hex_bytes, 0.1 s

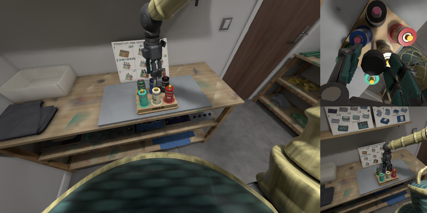R -32 322 514, 0 100 1, 52 1 -85, 54. Camera 1379, 0 76 65, 100 0 0

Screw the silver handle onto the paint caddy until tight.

8018018007FE7F655E84E
